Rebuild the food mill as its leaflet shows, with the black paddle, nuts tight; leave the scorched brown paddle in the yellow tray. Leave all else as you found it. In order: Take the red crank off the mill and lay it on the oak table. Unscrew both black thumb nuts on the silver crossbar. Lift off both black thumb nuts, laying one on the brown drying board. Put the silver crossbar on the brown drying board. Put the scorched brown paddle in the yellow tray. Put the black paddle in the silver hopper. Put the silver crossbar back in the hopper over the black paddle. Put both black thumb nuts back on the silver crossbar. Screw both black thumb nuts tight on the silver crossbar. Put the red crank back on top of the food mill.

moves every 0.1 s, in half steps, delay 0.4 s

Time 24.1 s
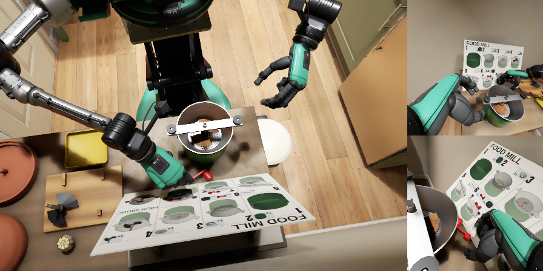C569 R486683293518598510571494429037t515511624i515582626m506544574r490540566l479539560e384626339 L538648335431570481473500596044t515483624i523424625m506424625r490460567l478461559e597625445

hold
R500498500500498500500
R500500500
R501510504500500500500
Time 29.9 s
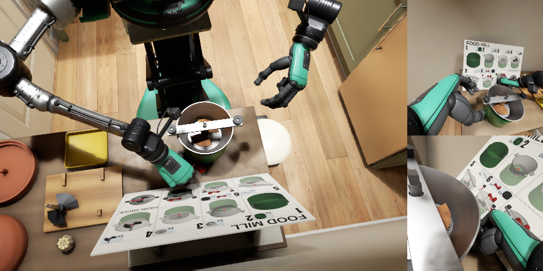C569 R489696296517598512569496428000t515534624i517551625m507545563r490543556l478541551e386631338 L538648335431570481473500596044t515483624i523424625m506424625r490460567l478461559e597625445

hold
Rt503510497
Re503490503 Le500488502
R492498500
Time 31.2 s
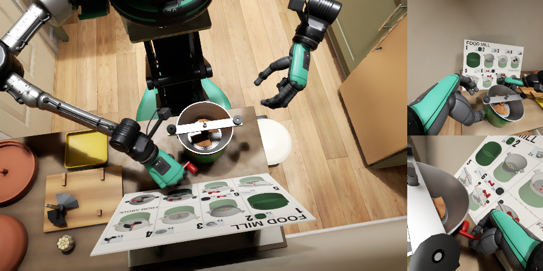C569 R481694296517598511569496428000t515534624i517551625m507545563r490543556l478541551e379629342 L538648334431570481473500596044t515483624i523424625m506424625r490460567l478461559e597624445

R456492507
R458494505
R464494505
R471494504
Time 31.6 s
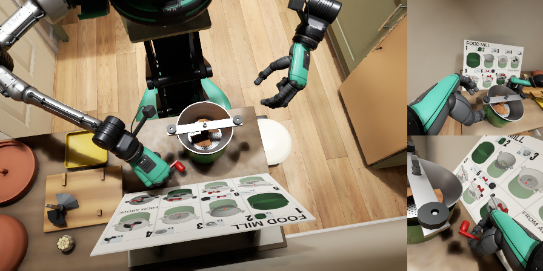C569 R472693297518598511569496428000t515534624i517551625m507545563r490543556l478541551e372628348 L538648335431570481473500596044t515483624i523424625m506424625r490460567l478461559e597624445

R483496502
hold
hold
hold
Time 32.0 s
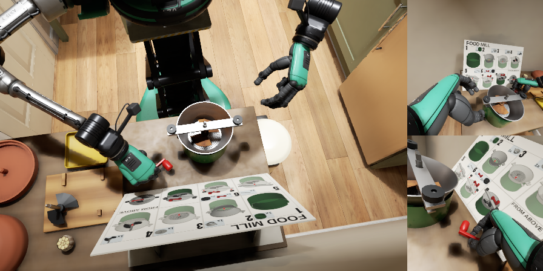C569 R463691298517598511569496428000t515534624i517551625m507545563r490543556l478541551e366628353 L538648335431570481473500596044t515483624i523424625m506424625r490460567l478461559e597624446

R496500501500490500500
R491500502500480500500e500494500
R487500503502470500500
R485498503502460500500
R485500505502454498500
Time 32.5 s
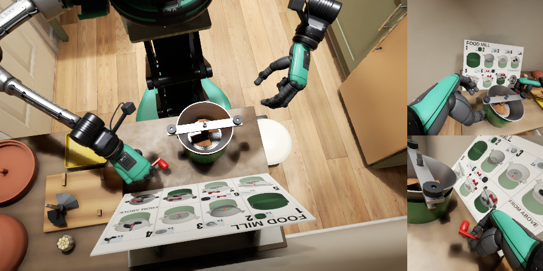C569 R462691298517598512570496428000t515534624i517551625m507545563r490543556l478541551e366628353 L538648335431570481473500596044t515483624i523424625m506424625r490460567l478461559e597624445

R485498505500454498500
R485500505500454498500
R485500505500454500500
R485500505502452500500t505510497
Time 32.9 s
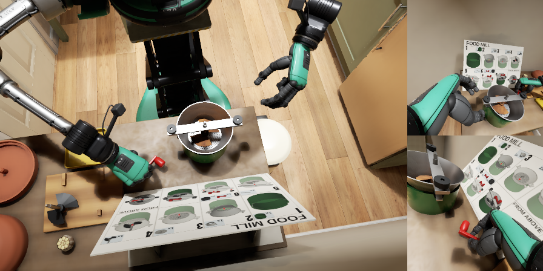C569 R459691299514598516585497447000t515534624i517551625m507545563r490543556l478541551e366629353 L538648335431570481473500596044t515483624i523424625m506424625r490460567l478461559e597624445

R483500504502452500500
R484500507502454498500e525502479
R484500507500454500500
R485498505500454500500
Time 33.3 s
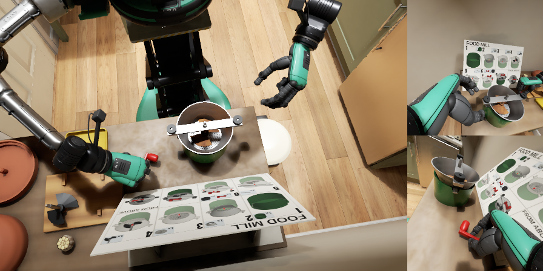C569 R456691300509598520597496478000t515534624i517551625m507545563r490543556l478541551e369631350 L538648335431570481473500596044t515483624i523424625m506424625r490460567l478461559e597624445

R485500505502454500500
R487500505502456500500
R487502505502460500500t502510497
R491508504502474500500
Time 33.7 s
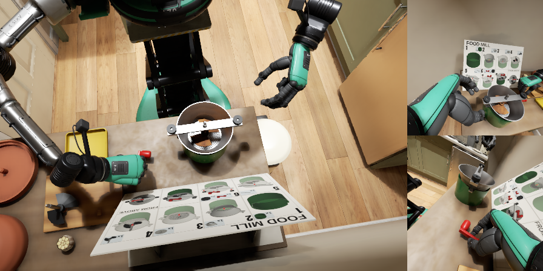C569 R452691301502597523599495512000t517534624i517551625m507545563r490543556l478541551e375632346 L538648335431570481473500596044t515483624i523424625m506424625r490460567l478461559e597624445

R495516503500486500500
R498514502
hold
hold
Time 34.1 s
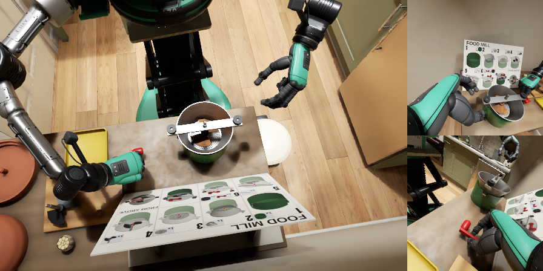C569 R449692302496597524591494541000t517534624i517551625m507545563r490543556l478541551e381634342 L538648334431570481473500596044t515483624i523424625m506424625r490460567l478461559e597624445

hold
R502500500500498502500
R502500500500496502500
R500500500500494502500t501510497
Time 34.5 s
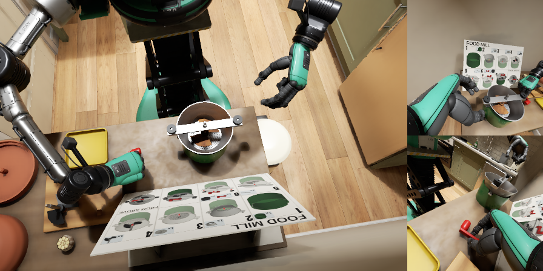C569 R448694302495597523590494544000t517534624i517551625m507545563r490543556l478541551e381635342 L538648335431570481473500596044t515483624i523424625m506424625r490460567l478461559e597624445

R500500502500492502500
R500502502500492502500
R500502500498492502500
R500502500498492502500
R502502500500494502500
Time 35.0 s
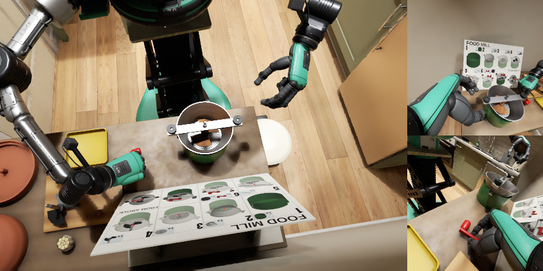C569 R449694302492597523588496548000t516534624i517551625m507545563r490543556l478541551e383635341 L538648335431570481473500596044t515483624i523424625m506424625r490460567l478461559e597624445

R502506500500496502500
R500510500e505496497
R500508502
hold
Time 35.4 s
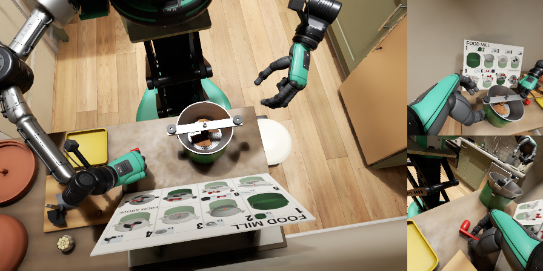C569 R448695302490597521585497552000t516534624i517551625m507545563r490543556l478541551e384635340 L538648335431570481473500596044t515483624i523424625m506424625r490460567l478461559e597624445

hold
hold
R498500500500498500500t501505499i501495498
Rt499500500i500499500
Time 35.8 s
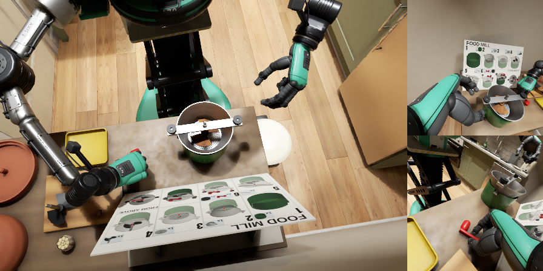C569 R449696302490597521585498553000t516534624i517551625m507545563r490543556l478541551e385634340 L538648334431570481473500596044t515483624i523424625m506424625r490460567l478461559e597624446

Rt500499500i500501500
Rt500499500i499502500
Rt501498500i500502500
Rt501497500i500503500
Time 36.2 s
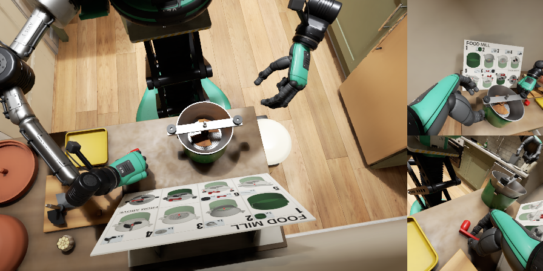C569 R448696302489597521584498554000t516533624i517552625m507545563r490543556l478541551e385634340 L538648335431570481473500596044t515483624i523424625m506424625r490460567l478461559e597624445

Rt500492500i499512500m500499504r500499504l500499502
R500496500t499494500l501497503
R500482500t499497500i498510500m500499508r500498507l501498505
R500464500t499502500r500500504
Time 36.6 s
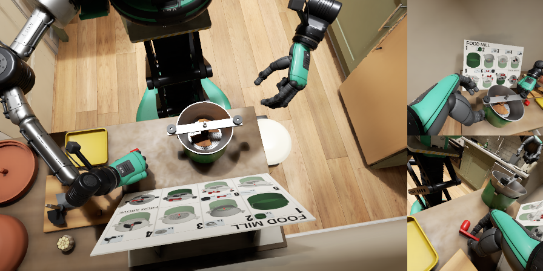C569 R448696302489597521584498554004t516531624i517554625m507545563r490543556l478541551e385634340 L538648335431570481473500596044t515483624i523424625m506424625r490460567l478461559e597624445

R502446500r500501503l500500503
R502438502m500500502r500500502
R500444502m500500502l500500502
R500458502
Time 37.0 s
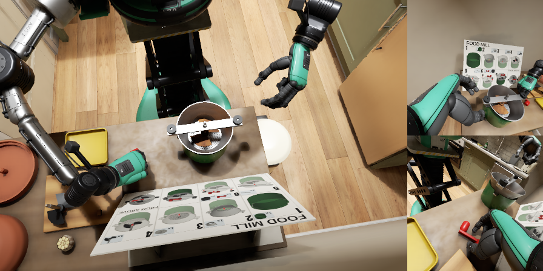C569 R448693302489597521584498554014t516526624i515566625m507543570r490541562l479539556e384633340 L538648334431570481473500596044t515483624i523424625m506424625r490460567l478461559e597624445

R500478500m500500502r500500501l501500502
R500492500r500499501
hold
Rr500499501
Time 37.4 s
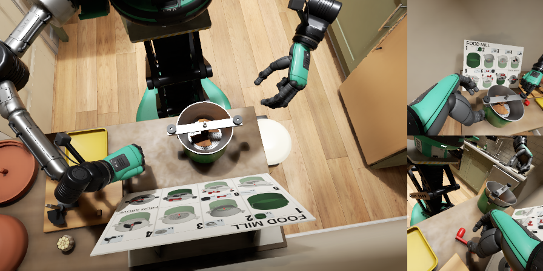C569 R449682302489597521584498554012t515528624i515566625m507543572r490541564l478539558e383630340 L538648335431570481473500596044t515483624i523424625m506424625r490460567l478461559e597624445

hold
Rt500496501i500506501m499500505
Rt499484502i500519502m498505523
Rt500470501i503529501m498527544
Rt500466498i506530498m499549544
Rt501475497i505521497m501550529
Rt500487497i506511497m501540508
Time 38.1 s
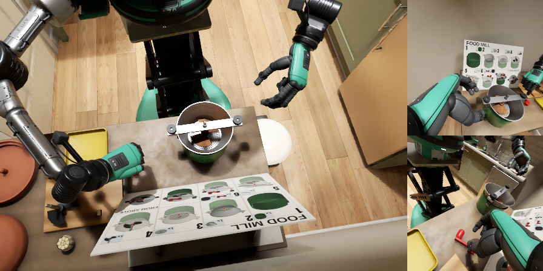C569 R449681302489597521584498554015t515526625i515570626m506543577r490540566l479539560e383630340 L538648335431570481473500596044t515483624i523424625m506424625r490460567l478461559e597624445

Rm501521501
hold
hold
hold
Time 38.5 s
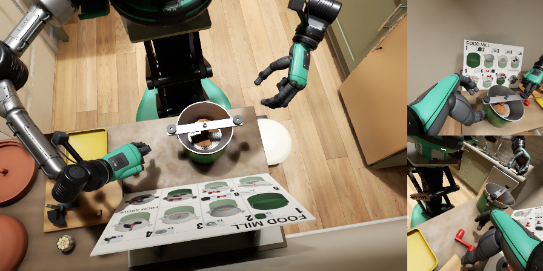C569 R449681302489597521584498554092t515490624i521603625m505591626r490540566l479539560e383630340 L538648335431570481473500596044t515483624i523424625m506424625r490460567l478461559e597624445

R500500502496508501500t500510501i500490501m500495499
R499500504492516500500t500516501i500484501m500489499e475490513
R498498508485524501500t500515501i500484501m500489500
R497500512479532502500t500513500i500487500m500488500
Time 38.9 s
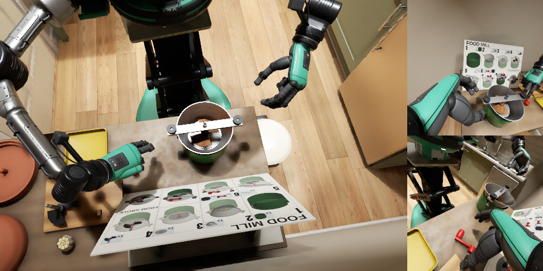C569 R449681302489597521584498554096t515488623i524606624m506606626r490540566l479539560e383630340 L538648335431570481473500596044t515483624i523424625m506424625r490460567l478461559e597624445

R497502514475540501500t500513500i500487500m500488500
R497502516471546502500t500513500i500489500m500488500
R499502516469548501500t500506500i500494500m500488500
R501502516469548501500t500503500i500497500m500495500
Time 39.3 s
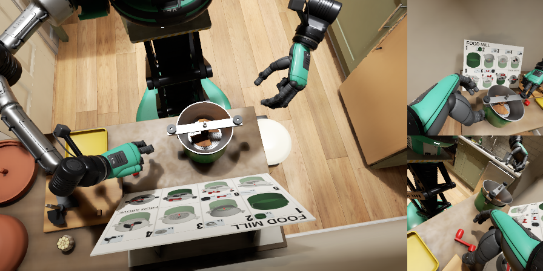C569 R449681303491598515591502542074t515503624i524589625m506595625r490540566l479539560e375628345 L538648334431570481473500596044t515483624i523424625m506424625r490460567l478461559e597624445

R501502516469548501500t500502500m500495500
R501502516469548501500t500501500m500499500
R501502516471548502500t500505500i499496500m500497500r500500499l500500498
R501504515471548502500t500499500i499500500m501500500r500500501l500501500
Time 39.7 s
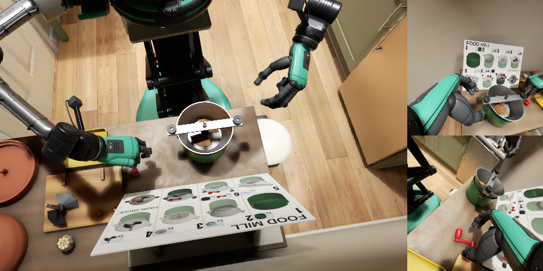C569 R448682305491599497599510509049t515516624i524578625m506581625r490540566l479539560e363626356 L538648335431570481473500596044t515483624i523424625m506424625r490460567l478461559e597624445

R501504515469548501500t500504500i500498500m500497500r500500499l500500499
R501506515469548501500t500499500i500502500m500499500r500500501l500500501e502502500
R503506513469548503500e514502481
R504506511469548503500i500501500
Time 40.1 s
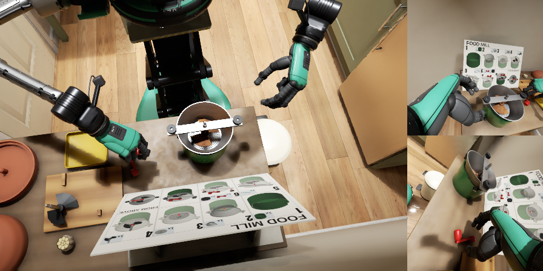C569 R448682308485597479596509472043t515518624i524575625m506578625r490540565l479539559e358626363 L538648335431570481473500596044t515483624i523424625m506424625r490460567l478461559e597624445

R506514510469548503500
R509518508469548503500
R510522508473544502500
R509520506477536503500
